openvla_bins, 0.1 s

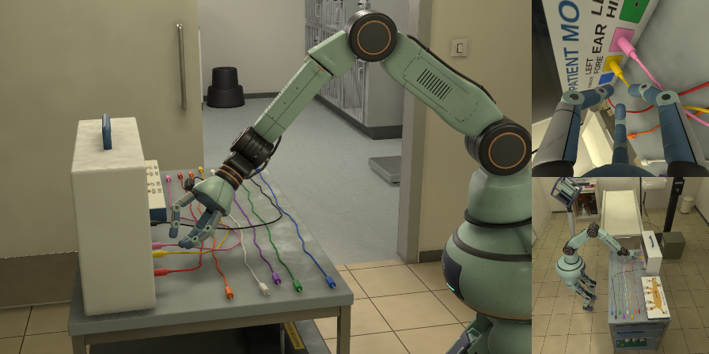R -174 128 1430, -57 77 -29, 73 64 26, 27, tips 0 -20 147, 18 11 147, -21 12 147. Base. Camera 621, -1 -95 -30

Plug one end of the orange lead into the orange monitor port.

134 127 125 131 113 128 43 128 128 128 128 128 128 128 128 128 128 128 128
